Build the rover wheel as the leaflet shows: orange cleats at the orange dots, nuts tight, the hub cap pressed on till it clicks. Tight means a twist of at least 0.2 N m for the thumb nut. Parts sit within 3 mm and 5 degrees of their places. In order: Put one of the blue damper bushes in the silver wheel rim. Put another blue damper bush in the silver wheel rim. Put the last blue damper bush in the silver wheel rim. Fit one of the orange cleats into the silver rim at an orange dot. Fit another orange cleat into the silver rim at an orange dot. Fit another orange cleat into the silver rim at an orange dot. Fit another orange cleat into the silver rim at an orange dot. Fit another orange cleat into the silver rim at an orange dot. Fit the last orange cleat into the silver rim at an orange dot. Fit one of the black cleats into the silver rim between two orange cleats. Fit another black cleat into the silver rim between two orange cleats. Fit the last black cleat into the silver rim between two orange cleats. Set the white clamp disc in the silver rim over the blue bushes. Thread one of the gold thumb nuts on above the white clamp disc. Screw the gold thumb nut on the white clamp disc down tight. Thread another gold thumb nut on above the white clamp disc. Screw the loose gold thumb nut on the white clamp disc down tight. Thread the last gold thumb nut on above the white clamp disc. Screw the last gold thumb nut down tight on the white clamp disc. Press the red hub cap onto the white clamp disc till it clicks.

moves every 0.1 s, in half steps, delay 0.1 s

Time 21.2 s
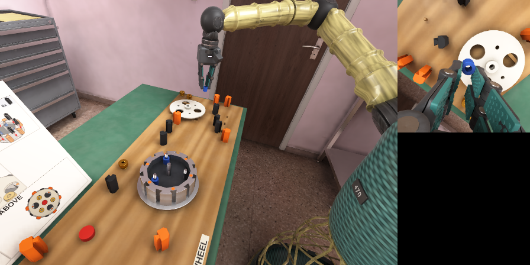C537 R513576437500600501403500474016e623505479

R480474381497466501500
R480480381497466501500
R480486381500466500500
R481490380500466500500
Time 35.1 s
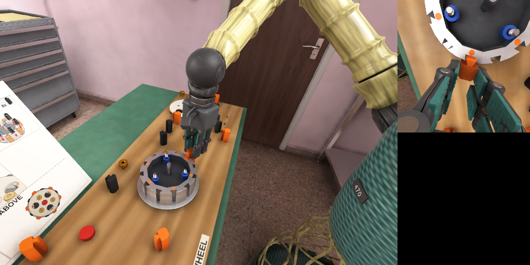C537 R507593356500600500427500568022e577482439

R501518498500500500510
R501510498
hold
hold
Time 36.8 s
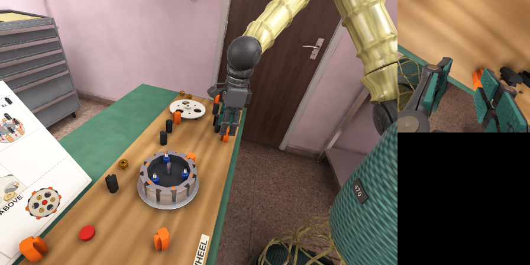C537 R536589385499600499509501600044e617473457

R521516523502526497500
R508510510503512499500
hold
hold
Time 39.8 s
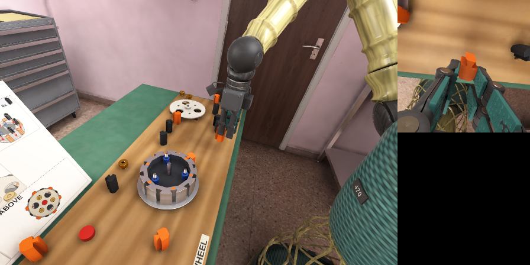C537 R529585370500600501551499586022e603462438

R443464398499536502500
R445468397497536501500
R443472398497536501500
R442476400499536502500
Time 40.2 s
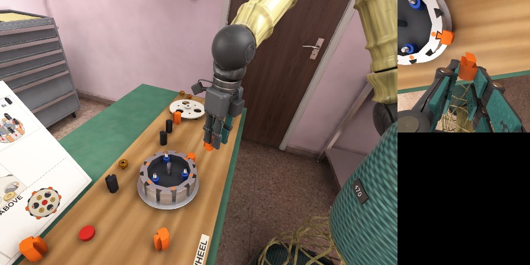C537 R518579350500600500570499572022e594456422

R442478397500536500500
R441486394500536500500
R443494396499538502500e442514419
R448510406499538502500e442524431
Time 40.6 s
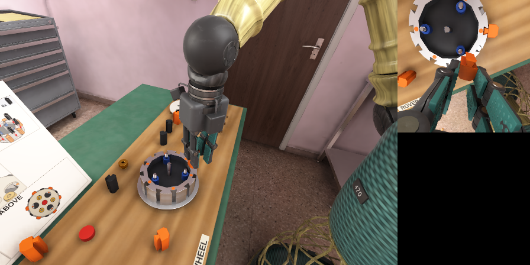C537 R505575327501600501587499550022e582453399

R455524422499534502500e445528442
R470532450499524502500e452532475
R486532477499512502500e468524494
R495522497e486512500
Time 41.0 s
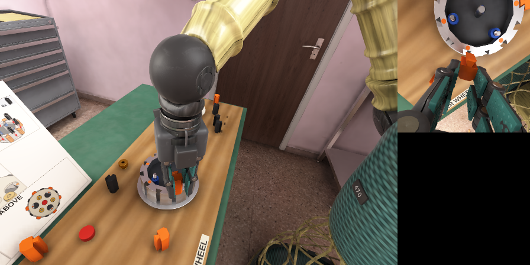C537 R497581313500600500596499529022e568461387

R502510501
hold
R500500500
hold
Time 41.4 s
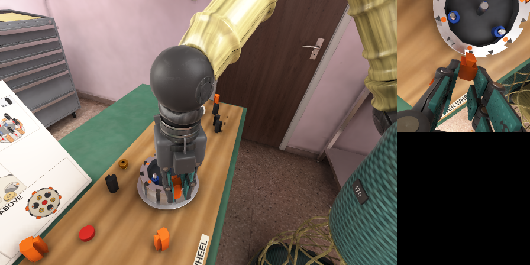C537 R497583313500600500596500529022e567461387

hold
R500500500
R498504499
R498508499
R498512499
R500512500
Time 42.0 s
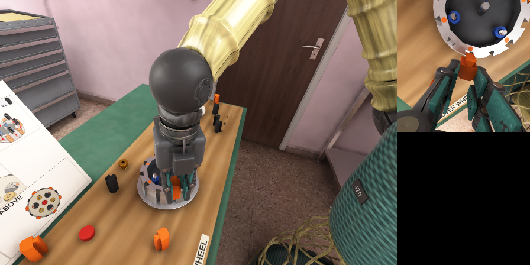C537 R497584313500600500596500529022e566462387

R500510500
R500508500
R500506500
hold
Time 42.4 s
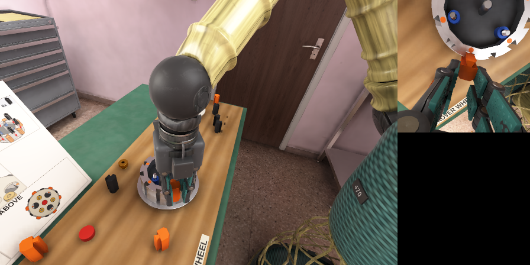C537 R497586313500600500596500529022e566462386

hold
hold
R500516500
R500532500
R500540500
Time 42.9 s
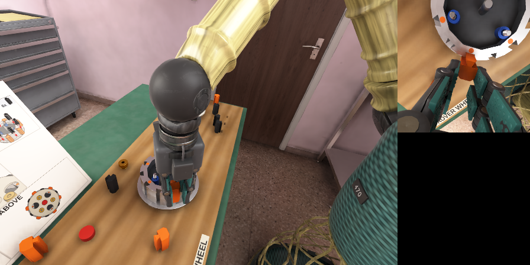C537 R497589313500600500596500529022e564464386

R500536500
R500528500
R500520500500500500510
R500512500
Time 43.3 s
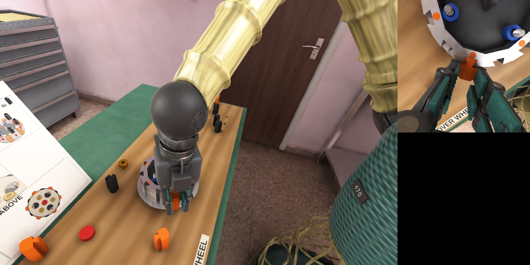C537 R497595313500600500596500529022e562466385

hold
hold
R501498498
hold
hold
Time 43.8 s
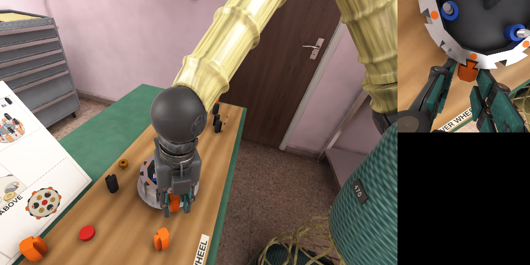C537 R496597313500600500596500529032e561466384

hold
R500478500
R493458496500498500516
R458458481500492500500
R416472464500486500500
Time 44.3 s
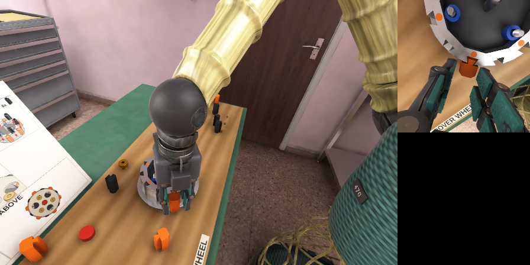C537 R496592312500600500596500529033e563465385

R393488452500482500500
R387496448500482500500
R387498448502482501500
R384504448501484503500
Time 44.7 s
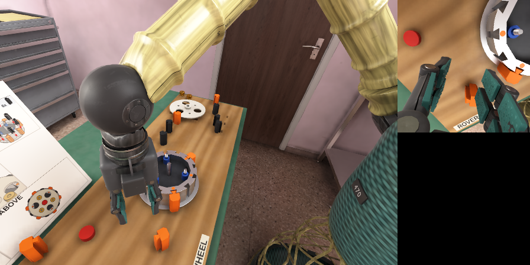C537 R472588302501600500591499542048e548480376

R384508448499484502500
R387510448499482502500
R394512450500482504500e445602442
R407514456500484504500e449608449
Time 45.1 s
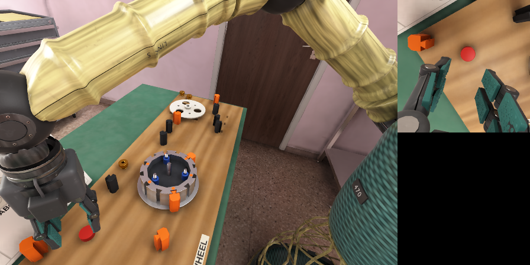C537 R450589292502600500585499552048e538495365

R432516469501490503500e465590462
R460514482501494503500
R482508491
R495502497499498502500
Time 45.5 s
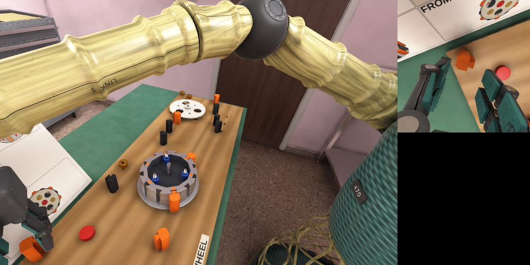C537 R435592285501600500581499559048e530514356

hold
hold
R502514501
R505526503500496500500
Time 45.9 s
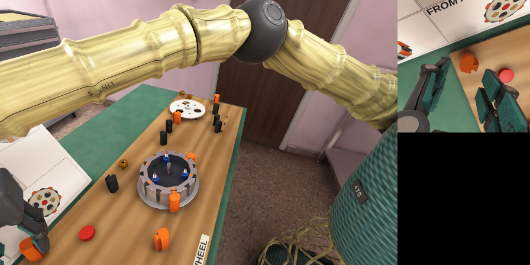C537 R434592285500600500580500560048e529515356

R505526503
R502518501
R500508500
R500502500
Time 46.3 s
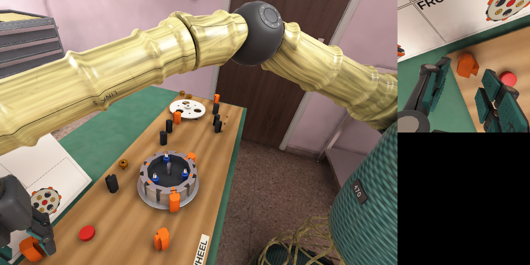C537 R435597285501600500579500562048e529516357

R500500500502500501460
R500500500502500501460
R501498498500500500460
R500498500497500501468
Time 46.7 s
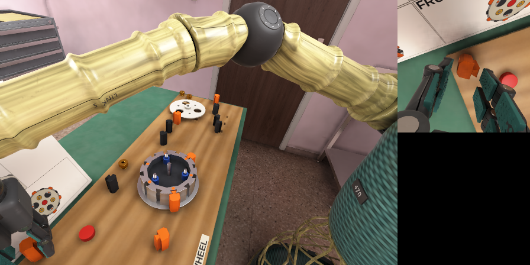C537 R435597285500600501579499561027e529516357

R500500500
R500500500500500500500
hold
hold
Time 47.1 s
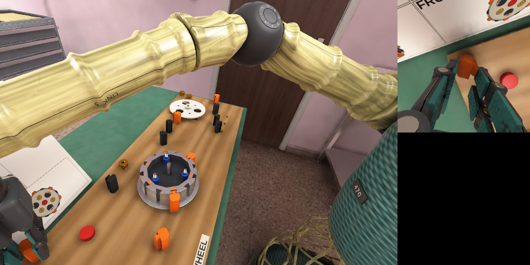C537 R435597285500600500579500562026e529516357

hold
hold
hold
R510482506
R523464517500498500500
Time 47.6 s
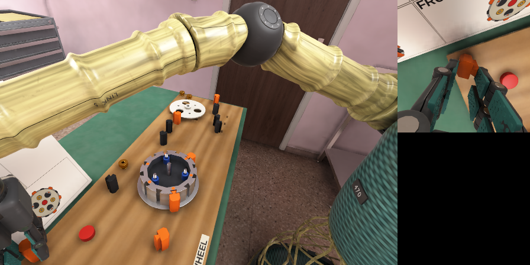C537 R435596286500600500579500562026e529515358

R547452539500494500500
R571452556500492500500
R587452569499492497500
R595454571499490497500
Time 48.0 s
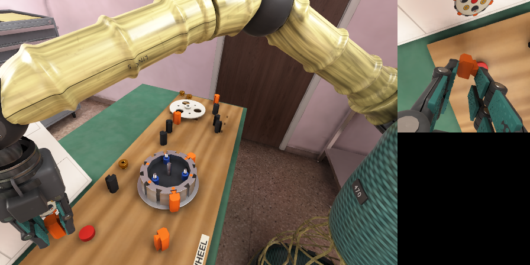C537 R449586297499600500576501565026e536499376

R596460572499490497500
R598464573500490496500
R592474572500490496500
R583486564501492498500
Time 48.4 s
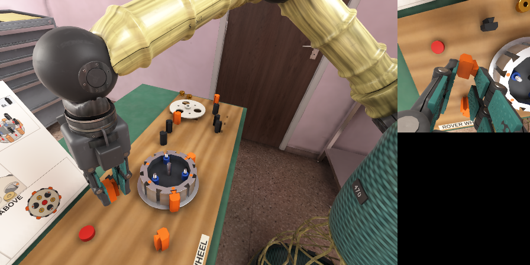C537 R470579312499600500570501571026e549486397

R558504543501494498500
R532516525
R512518510502498497500
R502510504
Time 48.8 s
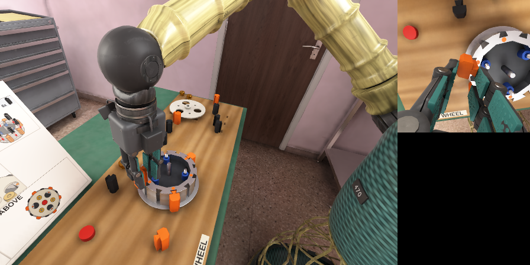C537 R479580319499600500568500573026e554483405

hold
hold
hold
R501504498
R501508498
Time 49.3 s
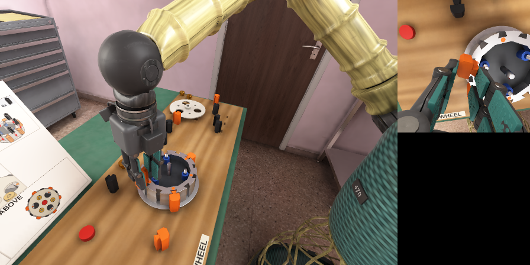C537 R479581319500600501568500573026e553484405

R498510499
R498510499
R500510500
R502510501
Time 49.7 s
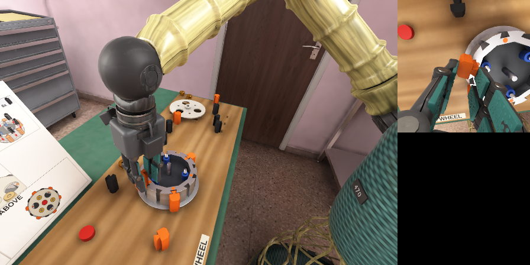C537 R478583319500600501568500573026e553484405

R500508500
R500504500
hold
hold
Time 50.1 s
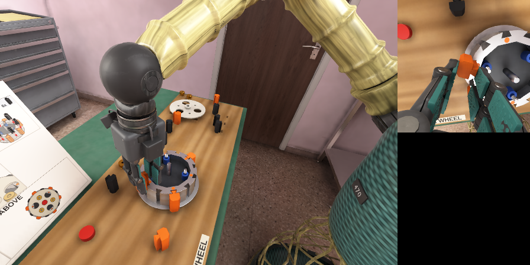C537 R479585319500600501568499573026e552485405

R500512500
R500526500
R500532500
R500530500
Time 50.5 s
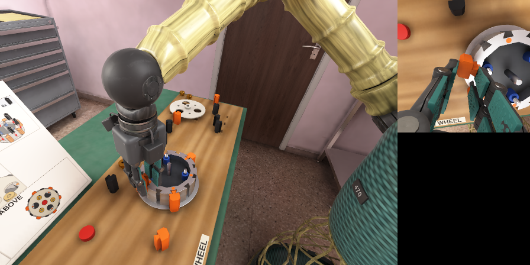C537 R479588319500600500568500573026e551486405

R500524500
R500516500500500500510
R500508500500500500507
hold
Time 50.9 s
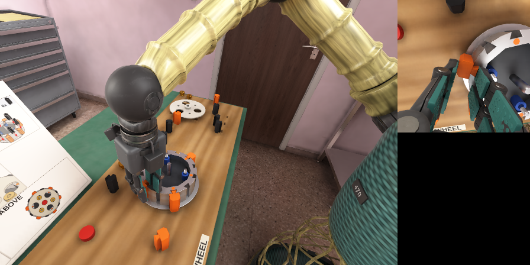C537 R479593319500600501568499573036e550488404

hold
hold
hold
R500478500
R502458497499496502500
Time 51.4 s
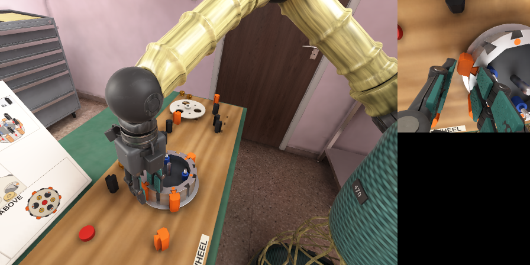C537 R479593319500600501568499573033e550488404

R512458484499470502500
R524472470498440499511
R531488458499420497500
R538502451500412500500
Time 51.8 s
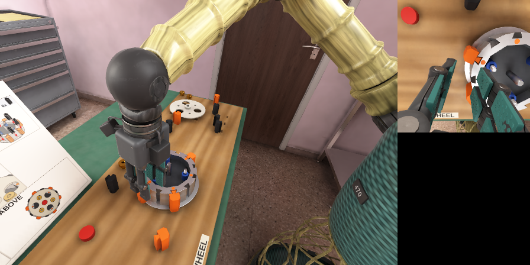C537 R482585315500600500542500591038e550489406

R543512447500410500500
R543518447500412500500
R539524453500418500500
R532524461498428499500
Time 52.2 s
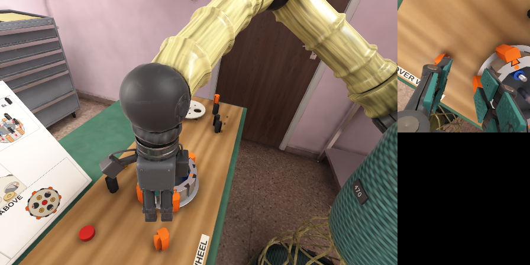C537 R490587305500600500484499599044e547494405

R521518473498450499500
R511514486500470500500
R503506495500486500500
hold
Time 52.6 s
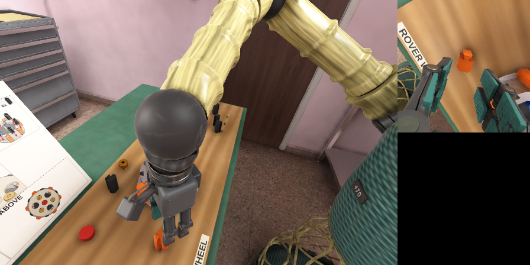C537 R495592298500600500445499583044e543499403

hold
hold
R502510501
R503522499
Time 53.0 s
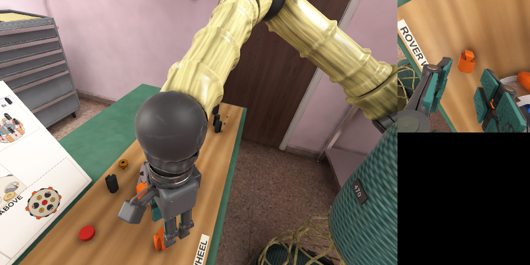C537 R495592298500600500444500583044e543500404

R501528498
R501526498
R500518500
R500510500
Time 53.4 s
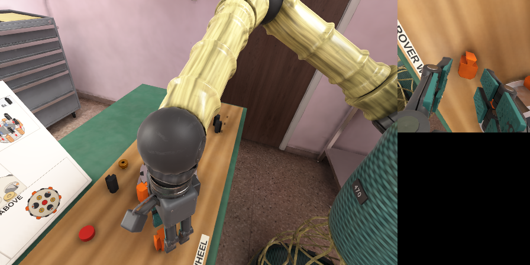C537 R495598298500600500445500583044e542502403

R500506500
hold
hold
R500498500500502500460
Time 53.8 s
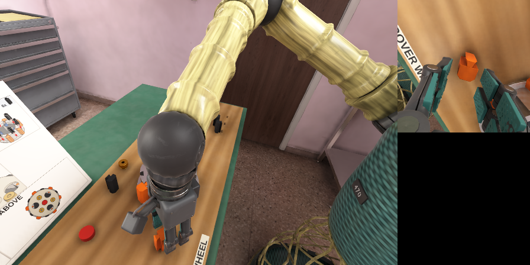C537 R495599298500600500445500583044e541502403

R500498500500502500460
R501500498500500500460
hold
hold
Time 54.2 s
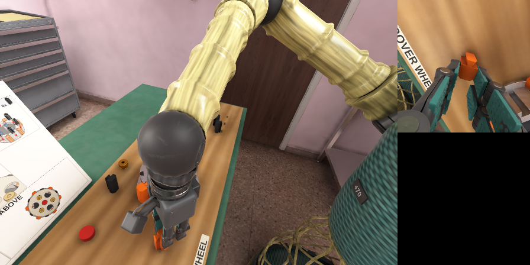C537 R495599298500600500445500584022e541502403

hold
R500482500
R502462504500502500500
R508438514500512500500
R517424530500524500500
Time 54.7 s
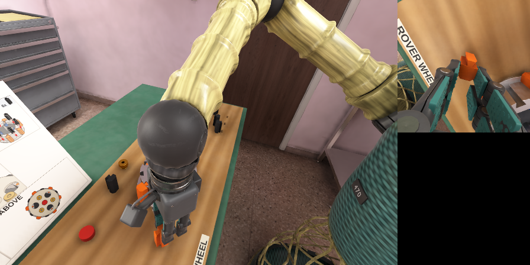C537 R496593299500600500447500585022e542500404

R531426552500538500500
R541440573501550498500
R549462587501556498500
R552484594501560498500
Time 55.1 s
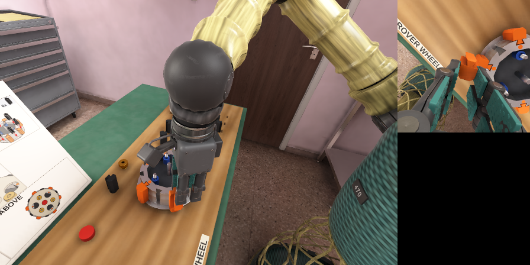C537 R503578312499600500476500597022e554489413

R549502587501556498500
R541514573501550498500
R527520548501536498500
R513522525501522498500
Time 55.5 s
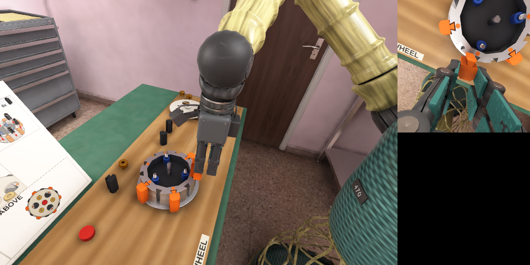C537 R513580330500600500517500598022e569481429

R505516508
R502510501
hold
hold
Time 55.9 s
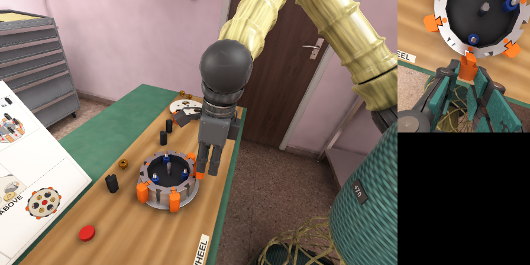C537 R514583331500600500521500598022e569481429

hold
R501502498
R501506498500502500500
R501510498
R500510500
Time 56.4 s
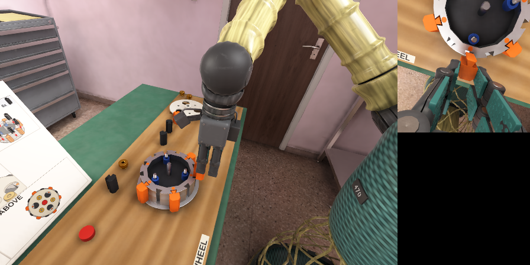C537 R514583331500600500522500597022e569481429

R500510500
R500510500
R500508500
hold
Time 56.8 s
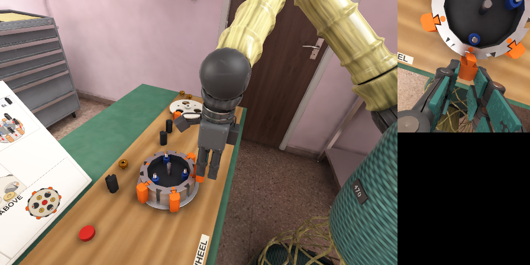C537 R514586331500600500522500598022e568482429

hold
hold
R500516500
R500532500
R500540500
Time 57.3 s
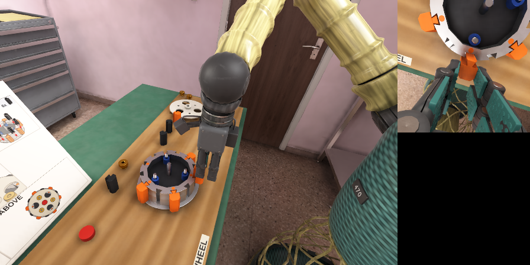C537 R514588331500600500522500598022e568483428

R501536498
R501528498
R500520500500500500510
R500510500
